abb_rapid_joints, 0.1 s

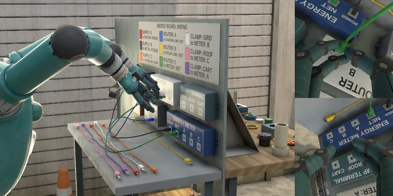R joints 149 86 -116 131 71 -62 14, 527 -229 208, 67 -1 -74, 30 91 27, 27, tips 0 -22 145, 12 22 147, -12 21 147. L joints 136 41 -98 95 73 -61 24, 618 -41 208, 68 -14 -72, -22 89 -39, 0, tips 0 9 145, 12 -15 147, -12 3 142. Torso joints 423. Base. Camera 27 -1535 510, 34 92 -19, 94 -35 -1
T_ROB_R: MoveAbsJ [149.2,86.0,-115.6,130.5,70.9,-62.2,14.3], vmax, fine, tool0;
T_ROB_R: g_MoveTo 26.6;
T_ROB_R: Set_thumb [0.0,-22.2,145.1];
T_ROB_R: Set_index [11.5,21.6,146.7];
T_ROB_R: Set_middle [-11.5,21.5,146.8];
T_ROB_L: MoveAbsJ [136.3,41.3,-97.7,94.6,72.8,-61.2,24.3], vmax, fine, tool0;
T_ROB_L: g_MoveTo 0.0;
T_ROB_L: Set_thumb [0.0,9.2,144.8];
T_ROB_L: Set_index [11.5,-15.4,147.4];
T_ROB_L: Set_middle [-11.5,3.3,141.9];
Set_torso [422.8];
Set_base [0.0,0.0,0.0];

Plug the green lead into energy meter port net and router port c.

T_ROB_R: MoveAbsJ [149.2,86.0,-115.5,130.5,71.0,-62.2,14.3], vmax, fine, tool0;
T_ROB_R: Set_thumb [0.0,-22.3,145.1];
T_ROB_R: Set_index [11.5,21.4,146.8];
T_ROB_R: Set_middle [-11.5,21.5,146.2];
T_ROB_L: MoveAbsJ [135.4,39.9,-97.8,92.3,72.5,-60.5,23.2], vmax, fine, tool0;
T_ROB_L: Set_thumb [0.0,-3.4,139.2];
T_ROB_L: Set_index [11.5,6.4,137.4];
T_ROB_L: Set_middle [-11.5,5.3,140.8];
